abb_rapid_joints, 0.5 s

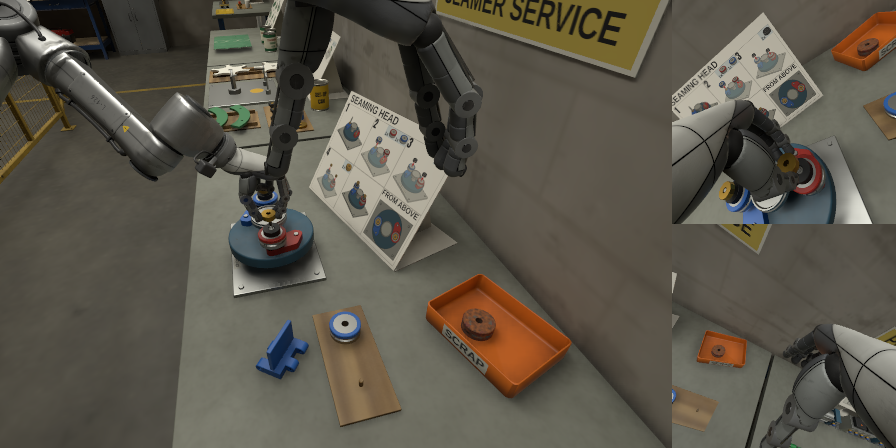R joints 120 28 -65 65 -99 97 -118, 602 115 1332, 0 0 -100, 100 0 0, 104, tips 9 -10 133, 25 112 135, 7 113 135, -11 113 131. L joints 50 116 -71 140 49 -51 87, 472 493 1022, 0 0 -100, -92 -39 0, 21, tips 15 -31 134, 25 -68 136, 7 -69 135, -11 -47 60. Torso joints 711. Camera 566 -138 1457, 5 80 -60, 100 -8 -2
T_ROB_R: MoveAbsJ [120.3,28.0,-65.3,65.1,-98.8,96.7,-117.7], vmax, fine, tool0;
T_ROB_R: g_MoveTo 103.7;
T_ROB_R: Set_thumb [8.8,-10.0,133.1];
T_ROB_R: Set_index [24.9,112.2,134.9];
T_ROB_R: Set_middle [6.5,112.7,135.3];
T_ROB_R: Set_ring [-11.4,113.1,131.4];
T_ROB_L: MoveAbsJ [50.0,116.4,-70.5,140.3,48.5,-50.6,86.6], vmax, fine, tool0;
T_ROB_L: g_MoveTo 21.2;
T_ROB_L: Set_thumb [15.4,-31.0,134.0];
T_ROB_L: Set_index [25.5,-68.2,135.6];
T_ROB_L: Set_middle [6.9,-68.6,135.2];
T_ROB_L: Set_ring [-10.8,-46.8,60.1];
Set_torso [711.0];

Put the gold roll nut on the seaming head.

T_ROB_L: MoveAbsJ [49.3,116.8,-71.1,139.3,48.4,-46.1,82.1], vmax, fine, tool0;
T_ROB_L: g_MoveTo 6.6;
T_ROB_L: Set_thumb [15.4,-52.0,127.0];
T_ROB_L: Set_index [23.6,-57.1,132.4];
T_ROB_L: Set_middle [6.2,-59.7,132.0];
T_ROB_L: Set_ring [-10.8,-46.9,60.2];
